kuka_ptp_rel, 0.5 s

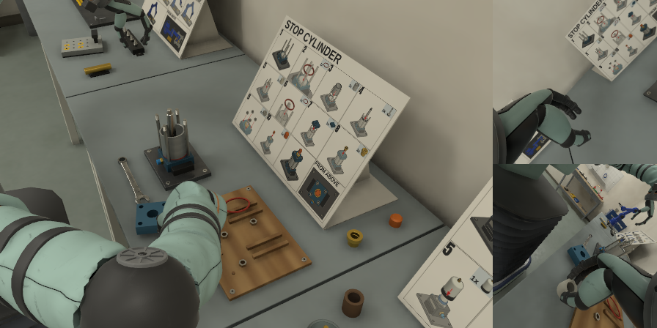R joints 109 89 -115 136 123 -33 -38, 355 -178 48, 0 0 -100, 0 100 0, 21, tips 13 22 104, 20 55 105, 5 56 105. L joints 65 108 -36 127 107 -77 71, 469 330 214, 0 0 -100, -100 0 0, 30, tips 13 -18 105, 20 -61 106, 5 -60 105. Torso joints 166. Camera 221 -711 687, 36 68 -64, 88 -47 0

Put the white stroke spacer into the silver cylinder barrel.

R: PTP_REL {A1 11.29, A2 -14.45, A3 4.33, A4 -5.53, A5 5.76, A6 -0.64, A7 13.98}
R: GRIP(6.3)
L: PTP_REL {A1 0.05, A2 0.03, A3 0.03, A4 0.05, A5 0.05, A6 -0.05, A7 0.06}
L: GRIP(30.5)
